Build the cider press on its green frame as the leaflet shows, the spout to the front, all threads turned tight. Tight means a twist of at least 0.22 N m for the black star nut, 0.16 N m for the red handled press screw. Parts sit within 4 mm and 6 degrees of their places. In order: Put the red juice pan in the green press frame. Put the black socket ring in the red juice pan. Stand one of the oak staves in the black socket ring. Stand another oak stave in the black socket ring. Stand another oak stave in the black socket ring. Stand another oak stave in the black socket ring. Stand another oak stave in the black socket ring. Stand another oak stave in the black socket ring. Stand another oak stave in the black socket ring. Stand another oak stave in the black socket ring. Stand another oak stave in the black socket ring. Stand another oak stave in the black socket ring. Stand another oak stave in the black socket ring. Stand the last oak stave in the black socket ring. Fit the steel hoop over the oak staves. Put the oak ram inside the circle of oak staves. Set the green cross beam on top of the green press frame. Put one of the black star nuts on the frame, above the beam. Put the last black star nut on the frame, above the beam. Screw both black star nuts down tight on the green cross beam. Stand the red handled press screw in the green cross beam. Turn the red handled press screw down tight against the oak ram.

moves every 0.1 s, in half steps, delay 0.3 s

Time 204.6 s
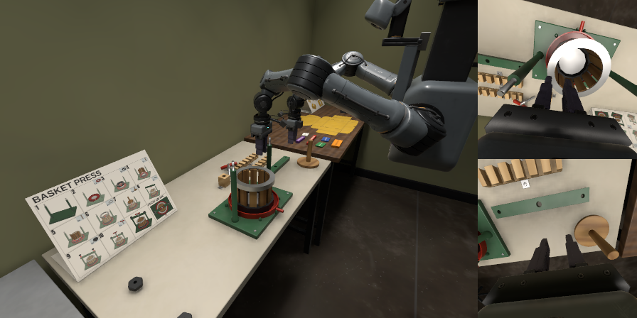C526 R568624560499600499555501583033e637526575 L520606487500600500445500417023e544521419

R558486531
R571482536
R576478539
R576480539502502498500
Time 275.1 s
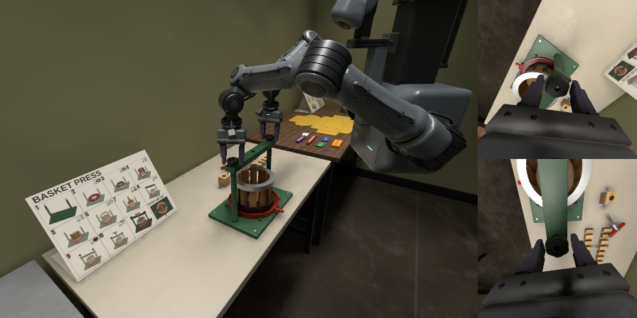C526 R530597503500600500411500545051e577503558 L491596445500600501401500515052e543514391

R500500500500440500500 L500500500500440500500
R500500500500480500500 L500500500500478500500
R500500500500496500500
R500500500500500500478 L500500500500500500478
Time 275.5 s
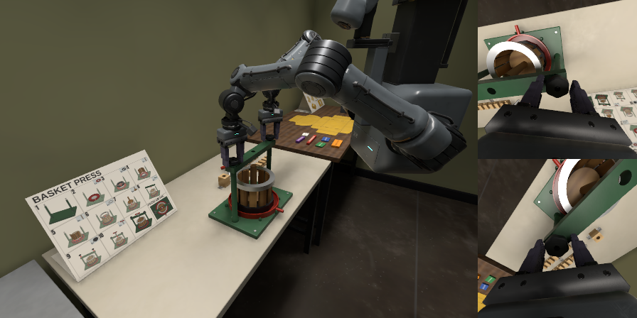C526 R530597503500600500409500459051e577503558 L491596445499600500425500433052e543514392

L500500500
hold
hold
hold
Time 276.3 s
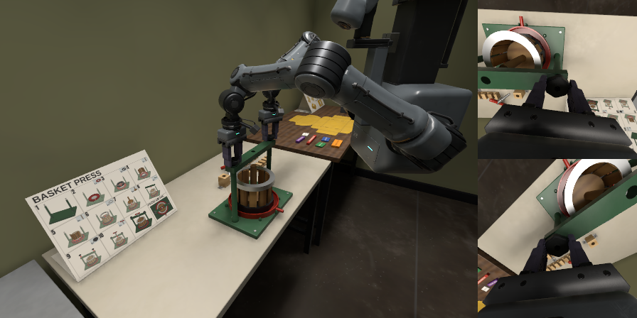C526 R530597503500600500413501451041e576504558 L491596445499600500432499426042e543514391

R498500498500604500500 L500500500500600500500e515476511
R498500498500606500500 L500500500500602500500
R498500498500606500500 L500500500500604500500
R498500498500608500500e493512508 L500500500500604500500e508488509
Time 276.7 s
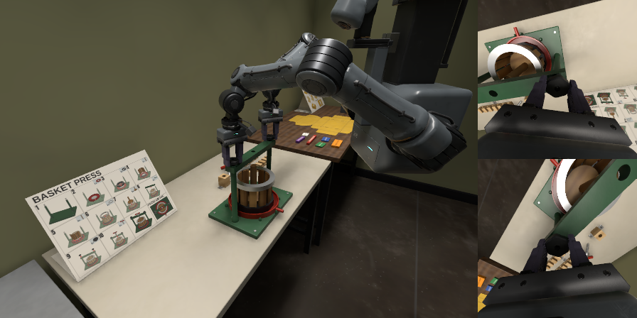C526 R530597503501600500402501482041e576506559 L491596445499600500412499452042e544513392

R498500498500608500500 L500500500500602500500e503496505
R498500498500606500500 L500500500500602500500e501498504
R498500498500606500500 L500500500500602500500e499500504
R498500498500606500500e502494498 L500500500500604500500e497502503
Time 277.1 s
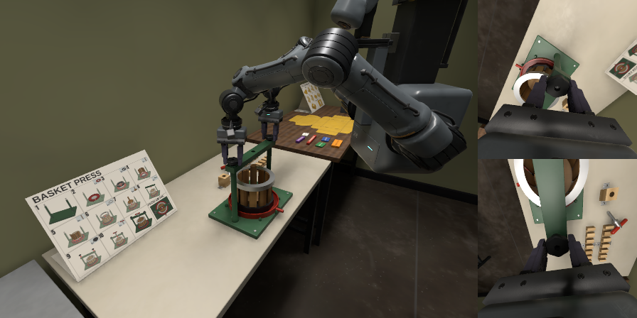C526 R530597503500600500419500558041e574509561 L491596445500600501404499529042e547508394

R498500498500608500500e505490495 L500500500500604500500e496504501
R498500498500608500500 L500500500500604500500
R498500500500606500500 L500500500500602500500e501498506
R498500500500606500500e502498498 L500500500500602500500e498504500
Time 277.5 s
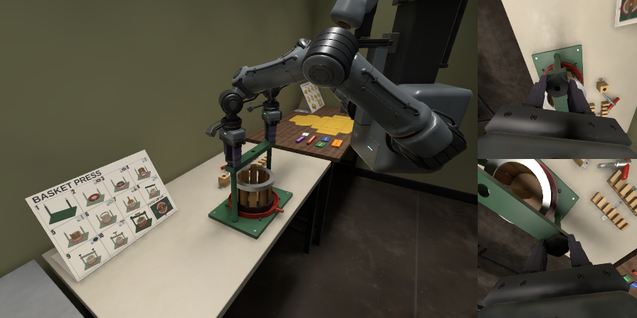C526 R530597503500600500485500599041e573510562 L491597445500600501452499588042e547508394

R498500500500608500500e505488495 L500500500500604500500e498502502
R498500500500608500500 L500500500500604500500e500498502
R498500500500608500500 L500500500500604500500e498502500
R498500500500606500500e500498498 L500500500500600500500e498502498
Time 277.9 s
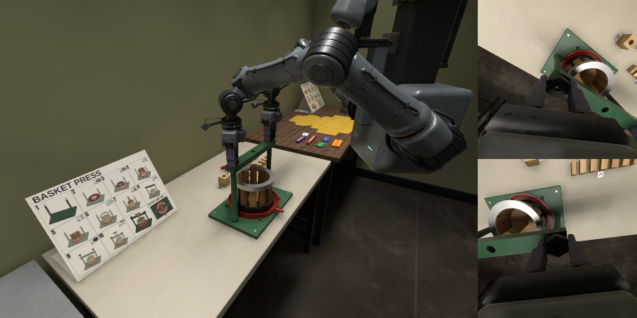C526 R530597503500600500561500579041e573510562 L491597445501600501528499596042e547508395

R498500500500606500500e505490493 L500500500500584500500e500500500
R498500500500604500500 L500500500500568500500
R498500500500588500500 L500500500500562500500e500500500
R498500500500570500500 L500500500500556500500
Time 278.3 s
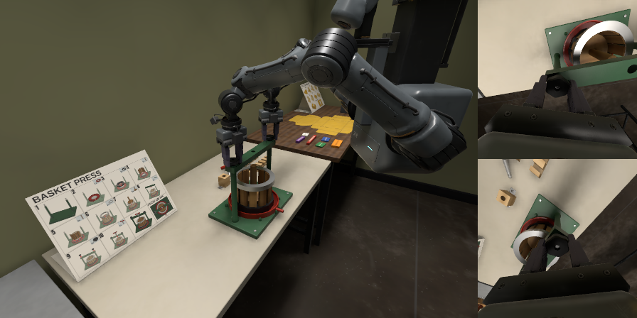C526 R530597503500600500599500511041e573510562 L491597445501600500588499548042e547509395

R498500500500562500500e498502500 L500500500500536500500
R498500500500558500500e503494495
R498500500500538500500 L500500500500506500500
hold
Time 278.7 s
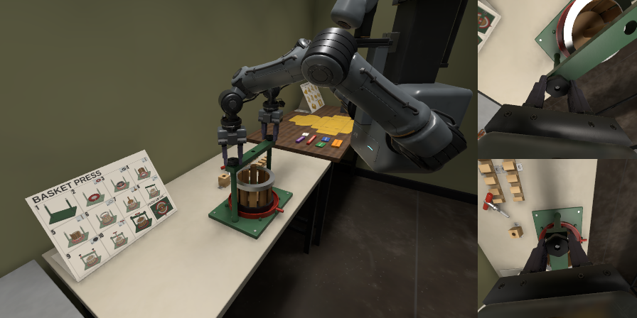C526 R530597503500600500585500448041e573511562 L491597445501600500600499504042e547508395

hold
R498500500500504500514 L500500500500504500514
hold
hold
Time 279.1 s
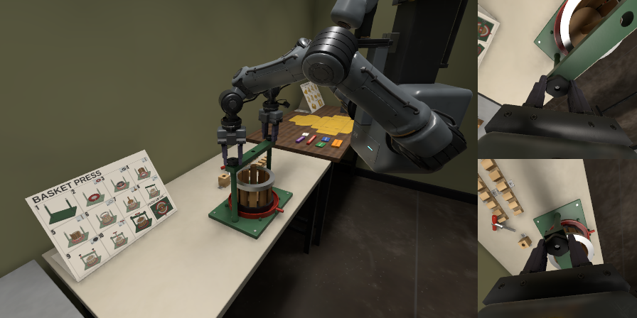C526 R530597503500600500569500428041e573510562 L491597445500600499600500499041e547508395

hold
hold
hold
R500496500500502500476 L500498498
R498470502500500500500e517478494 L500486498
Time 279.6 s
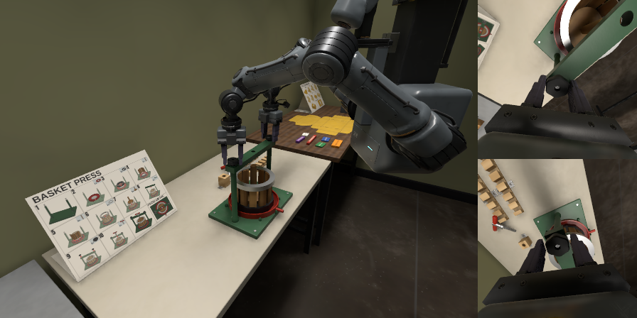C526 R530597503500600500569500427056e573510562 L491597445500600499600500498051e547508395

R490440510500496500500e536454486 L500472500
R471428529500490500500e536456488 L500464502
R451432547498484500500e525470491 L500468500
R437442558498480500500 L498482500
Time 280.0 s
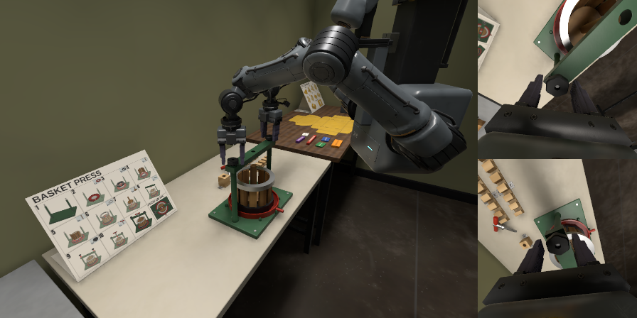C526 R530594503500600500568500427055e574508561 L491595445501600499600499497055e548507396

R432454566500478500500
R429472570500478500500
R426486573500478502500
R426504573498478502500e473506477
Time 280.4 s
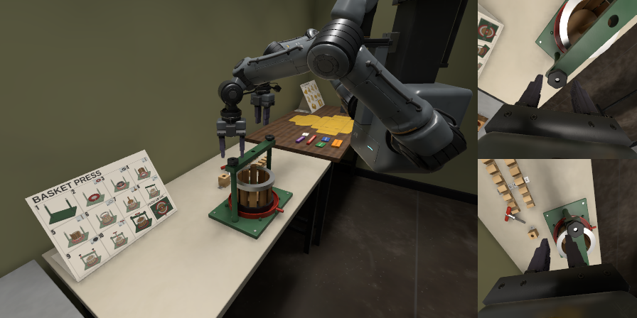C526 R520580513500600499576499435031e580501559 L491589445500600500600500497055e550504396

R427520571498478500500
R436546563500476502500
R446570552500476502500
R457588540498476502500e460554515
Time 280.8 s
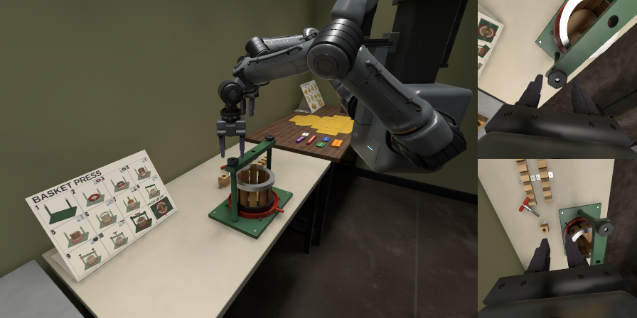C526 R506575526500600498585499447031e576501554 L491589445500600499600500497055e550505397

R467598529498476502500e463566526
R476604521498478502500e465570530
R481606516498480502500e467574529
R483606516498480502500e471578527
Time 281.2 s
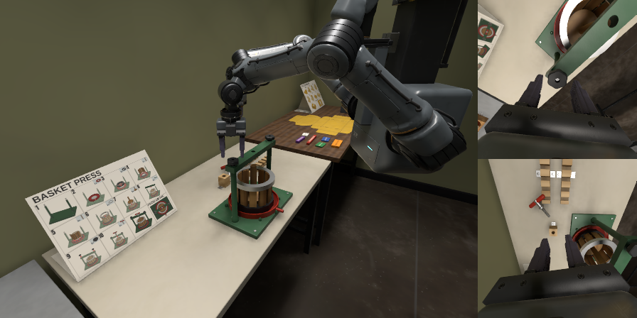C526 R492589540500600496594499465031e567509553 L491589445500600499600500497055e550505397

R483604518498480502500e474578520
R483602518498480502500e474576512
R483604516498480502500e475578505 L500498500
R481604516498480502500e477574499
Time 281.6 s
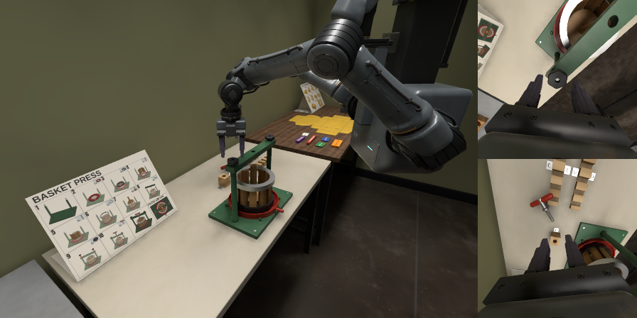C526 R487612544500600495598499481031e560525559 L491589445500600499600500497055e550505397

R483600516498480502500e478572492
R488588511500486502500e484560493
R493572506500494502500e489550496
R497540503e496530499
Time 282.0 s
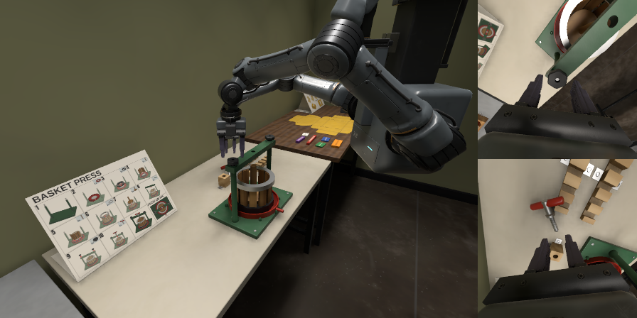C526 R483635548500600494600500496031e554542560 L491589445500600499600500497055e550505397

R498512502e500510500
hold
hold
R497526497498496500500
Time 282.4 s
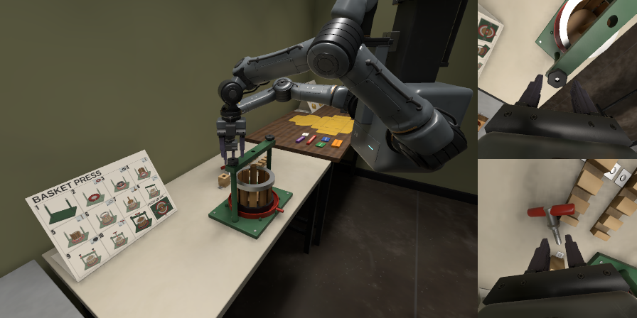C526 R482650550500600493600500503031e551553558 L491589445500600499600500497055e550504397

R495554495496492501500
R497564497
R500556498500498502500
R500532500
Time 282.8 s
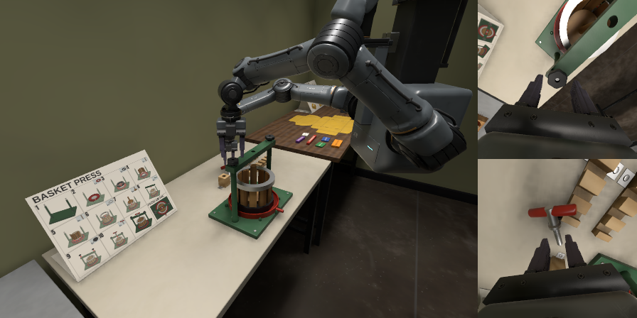C526 R481652550500600493600501504031e551555558 L491589445500600499600500497055e550504397

hold
hold
R500500500500500500468
hold
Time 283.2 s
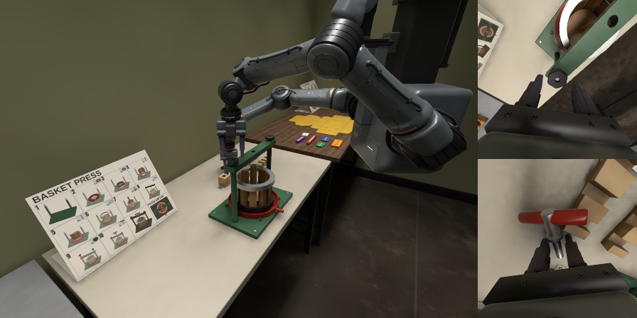C526 R481664549499600492600501507031e550562555 L491589445500600499600500497055e550504397

hold
hold
hold
hold
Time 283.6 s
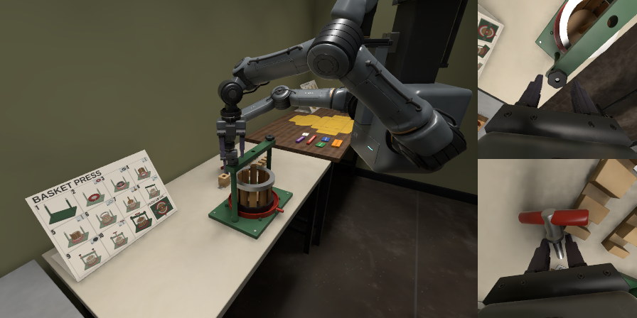C526 R481664549499600492600501507027e550562556 L491589445500600499600500497055e550504397

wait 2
R502466498498496502500 L504476511505496495488
R505436493498490502500 L509450525510492488500
R509428486497480507500 L512430536513490483500
R518436478496470511500 L515422542514490479500
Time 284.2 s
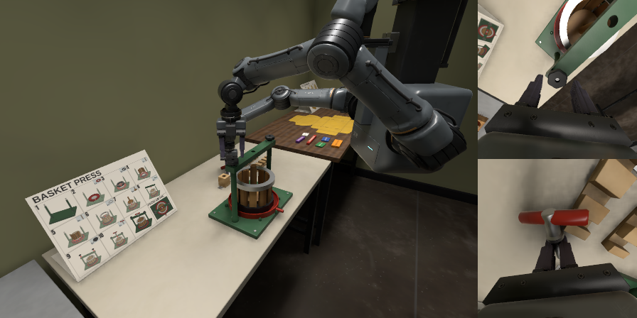C526 R481664549499600492600501507014e550562555 L491589445500600499600500497055e550504397

R522442471497466513500 L521420549513490475500
R522446471499464513500 L523424561513488475500
R520446471499464513500e531460528 L523434571515488474500
R518446472499464513500e532460526 L525442577515488474500e507514550
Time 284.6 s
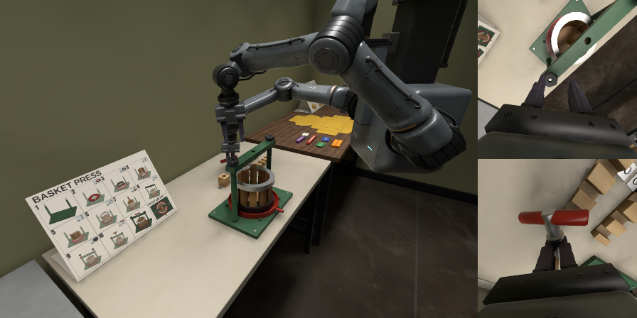C526 R483652547496599490598506518014e555552564 L493577451510599507599490502044e552502402

R520446471499464513500e532466526 L528452582513488475500e499516533
R522446471499466513500e532472526 L529460586513490475500e490522522
R520446471499466515500e534474523 L529464588513490475500e485528517
R520446471501466516500e533474522 L529466586511490475500e483532518
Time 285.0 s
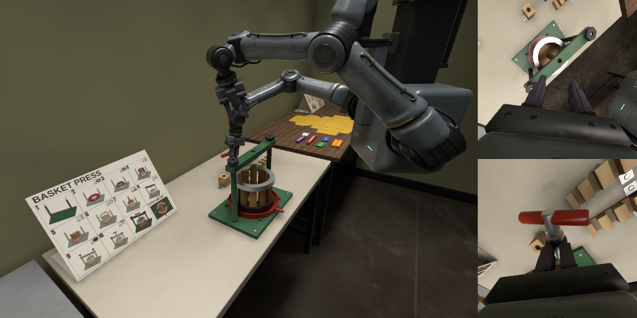C526 R488638539488598486587517547014e563543571 L499560467529593521594468509043e555504416

R520446471501464516500 L524472573510492478500e484532520
R520446471501464516500 L518478555509494484500e487526517
R520446471503466516500 L509488531504496491500e494516509
R520446471503466516500
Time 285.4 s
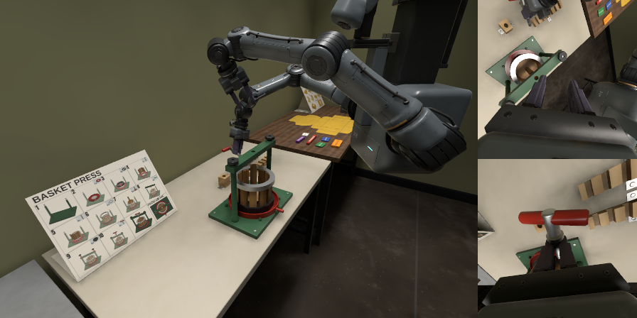C526 R493626533482597482569526568014e570538576 L505551486544584531586450513043e553510422

R520446471503466516500
R520446471504468518500
R520446471506468517500 L500502502
R523446473506466517500
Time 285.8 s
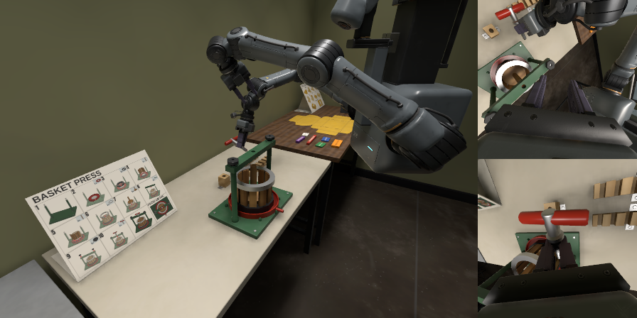C526 R498615526475594478545531584014e577533580 L508548493550580535581443514043e552513424

R523446473506466517500
R520446471506468519500e526480507
R520446471506468519500
R520446471508468519500
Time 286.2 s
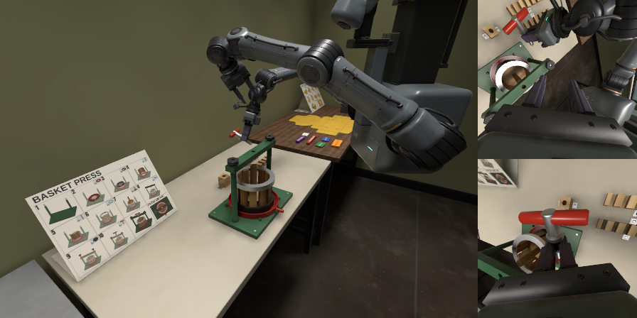C526 R502603520469592475518532593014e583530583 L508548493550579535581443514043e551513424

R520446471508470519500
R520446471509470521500
R520446471509468521500
R520444471510468520500
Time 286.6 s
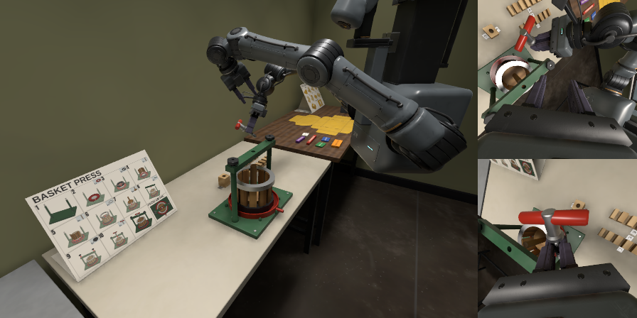C526 R507592514464589471493528596014e588526584 L508548493550579535581443514043e551513424

R520444471510470520500
R520448471510472520500e520480498
R517456476510476516500e518482498
R514462481507480515500e514488499
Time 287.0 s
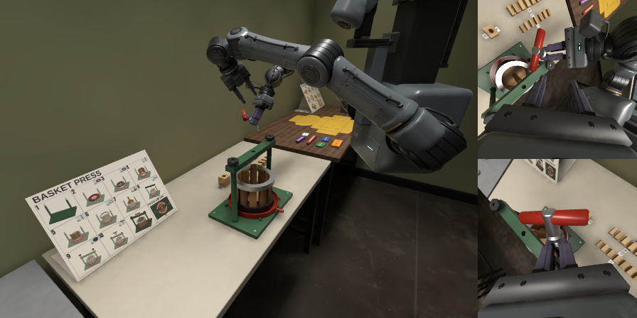C526 R512579507457584468464516592014e592523585 L508548493550579535581443514043e551513424

R511470485504484511500
R510476488504488509500
R505486493503494505500
hold
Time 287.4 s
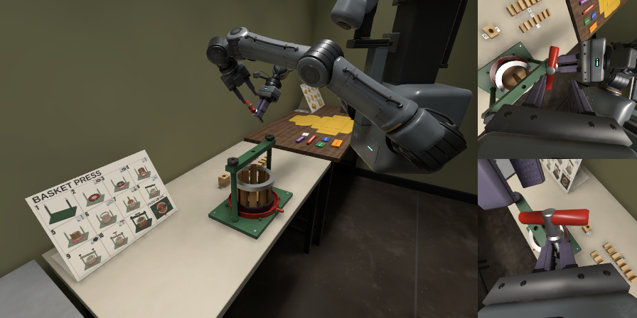C526 R516569502452581465446504584014e596520584 L508548493550579535581443514043e551513424

hold
hold
L508516509502498500500
L520534516e494490473
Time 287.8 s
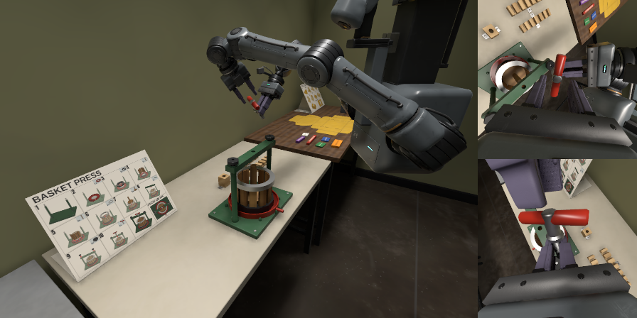C526 R517566500451579465441500581014e596519584 L508548493550579535581443514043e551513424

L524540517
L522534516
L512520510
L505506503
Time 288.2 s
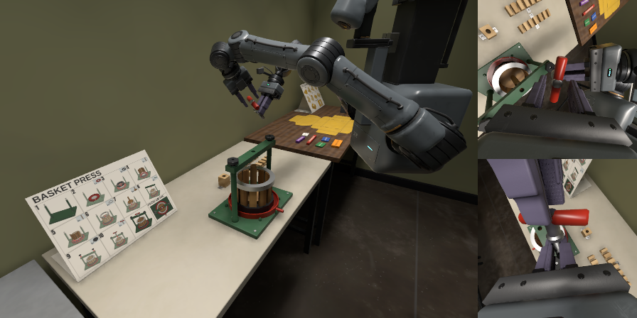C526 R517566500451579464441500581014e596519584 L511553496550579536581443514043e551512421

hold
L500498500500498500460
L498500500500498500460
L498500500500500500460
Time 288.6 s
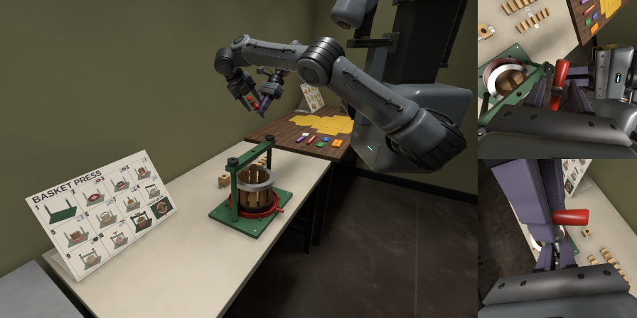C526 R517566500451579465441500581014e596519584 L513557497550579536581443514043e550512419

hold
L500500500500500500465
hold
R500500500500500500518
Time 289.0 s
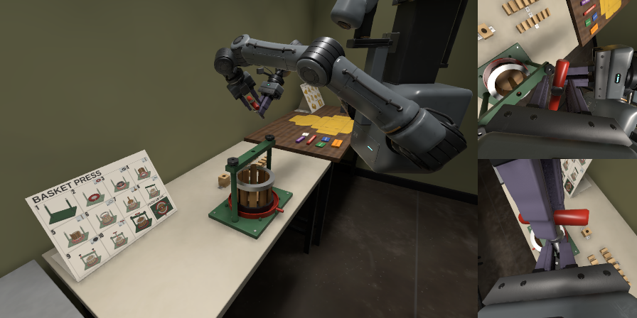C526 R517566500451579465441500581014e596519584 L513557497549579536581443514028e550512419

hold
hold
hold
hold
hold
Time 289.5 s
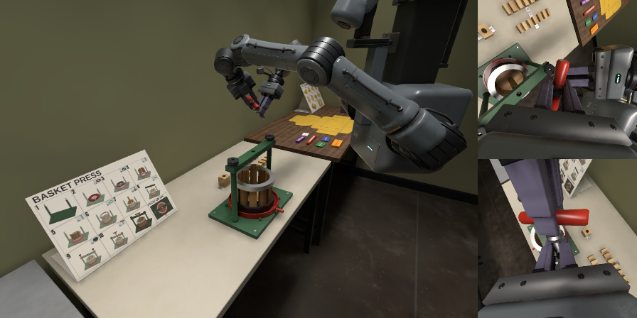C526 R517566500451580465441500581014e596519584 L513557497549579536581443514021e550512419

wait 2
R503498503 L500498498
R510494518502500498500 L499500496496496501500
R517494533507500492500 L499502494492490500500
R511528551513500483500 L500506490485484499500
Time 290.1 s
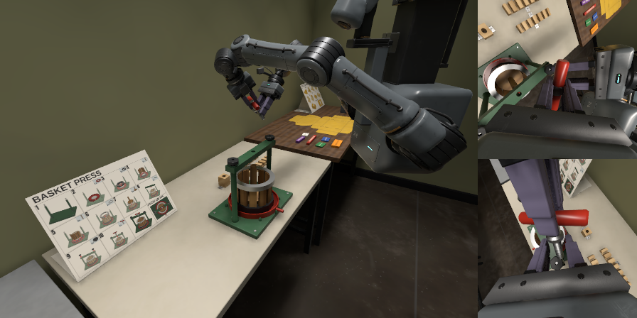C526 R517566500451580465441500581032e596519584 L513557497549579536581443514021e550512419

R501566561519500473500 L499508486480478500500
R495584564520500471500e475496487 L499510484478474501500
R494584567520500471500e470494484 L497510484478472501500
R496584568522500471500e463496481 L498510482478470501500
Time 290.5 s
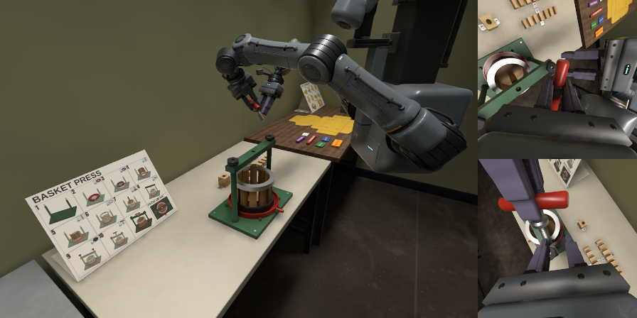C526 R520570509459586470441500581032e598520585 L513558495546582534579445527021e551511419

R496584566522500471500e457498479 L498508482478468501500
R495582564521500473500e454500475 L498510482478468503500
R497576562519500473500e453500473 L499510484478470503500
R497562554518500478500 L499508484480470502500
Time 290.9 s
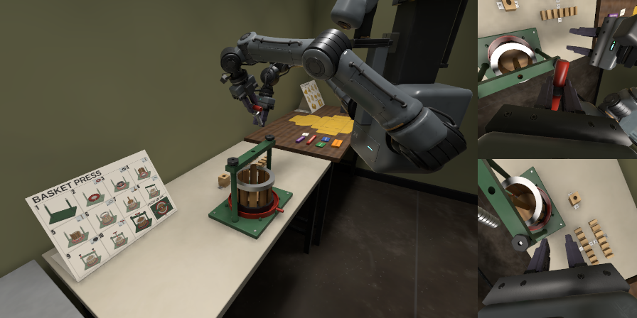C526 R519589524479597485441500581032e591519582 L512560492538588529570452552021e553508420

R498546539513500485500 L498510482480468504500
R498526519507500492500 L498510482480468504500
L498508482482468504500
R500500502 L499508484483468506500e506488491
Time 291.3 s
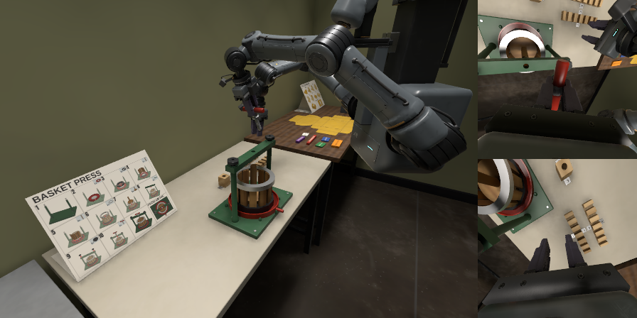C526 R518604536498600498441500581032e582519577 L512563488530593523556463575021e555506421

L498508482483468506500e509484486
L498510482485466505500e507488486
L498510482485466507500e505488487
L498506482486466509500e506490491
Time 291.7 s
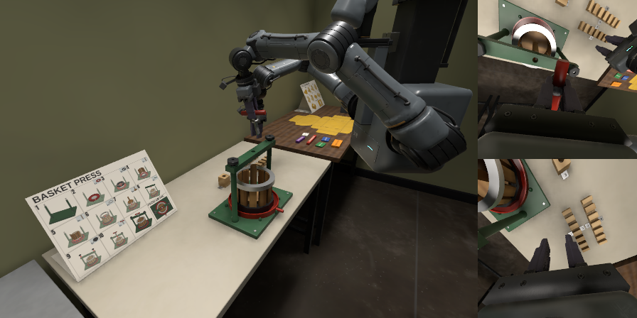C526 R518606538500600499441500581032e579520576 L512565484521596516536477590021e557504419

L498506482488466509500e504490489
L498510482488466509500e506490491
L498508482488466509500e505490495
L499508484490466508500e505492495
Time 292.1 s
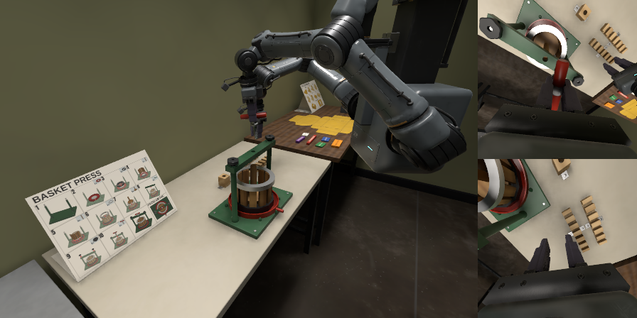C526 R518606538500600499441500581032e580520576 L511567480512599510512489599021e558501417

L497510484490468510500e507490492
L497522486491474508500e500498490
L500530490495480505500
L501520494
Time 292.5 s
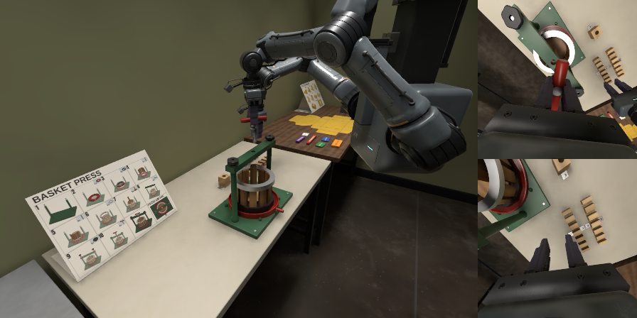C526 R518606538500600499441500581032e580520576 L511570476504600503486497599021e559499415

L500504498
L498500502500500500500
hold
L500500500
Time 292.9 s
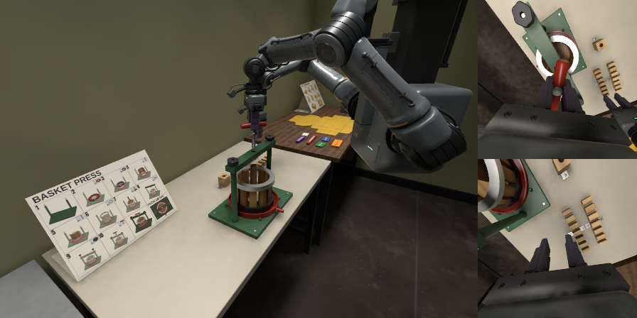C526 R518606538500600499441500581032e580520576 L511574474500600500475500597021e558500413

L500512498500500502500
L500524498
L500528500500500502500
L498528500
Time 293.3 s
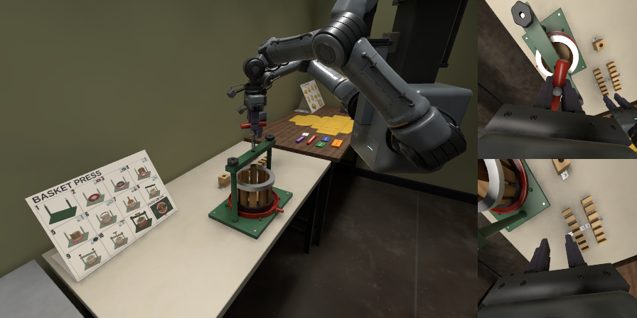C526 R518606538500600499441500581032e580520576 L510575475500600500474500597021e558500413

L500538500
L500544500
L500538500
L500526500
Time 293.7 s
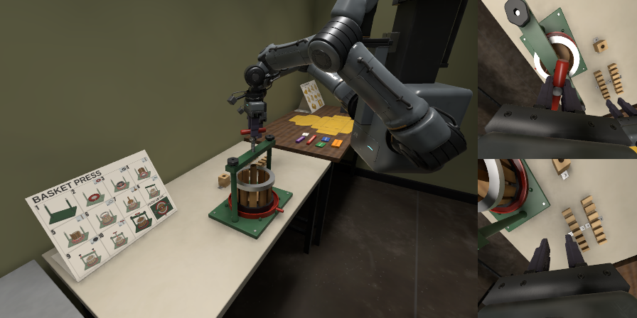C526 R518606538500600499441500581032e580520576 L510582474499600500474499597021e555502411

L500514500
hold
hold
L500504500500546500500
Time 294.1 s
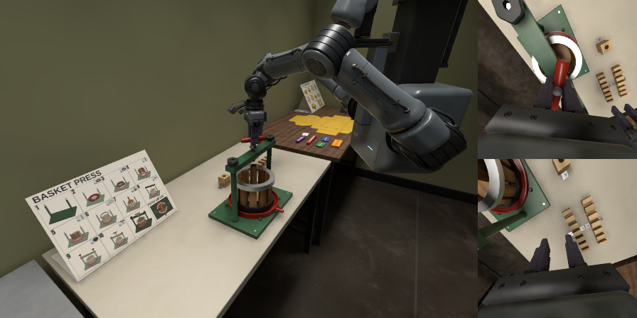C526 R518606538500600499441500581032e580520576 L510589474499600500474499597021e551506409

L500502500500592500500
L500502500500608500500e526474507
L500500500498610502500
L500500498498610502500
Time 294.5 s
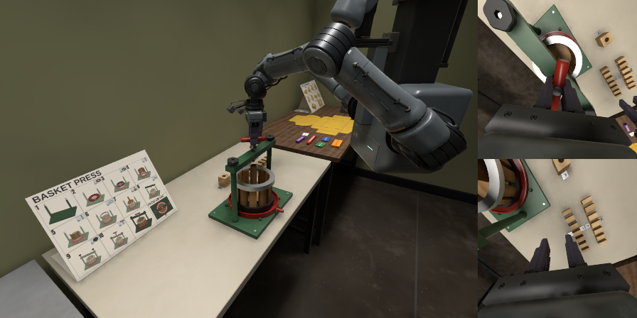C526 R518606538500600499441500581032e580520576 L510589474499600500488499599021e552505410

L498500498498600502511
L498500498498562502500
hold
hold
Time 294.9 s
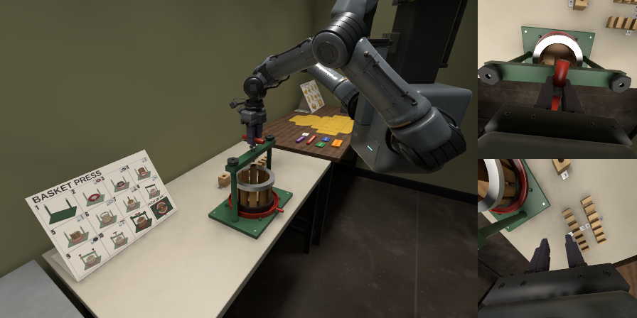C526 R518606538500600499441500581032e580520576 L510589474499600501572500570021e557500411

hold
L502500500500500500500
L502496500
L500480500
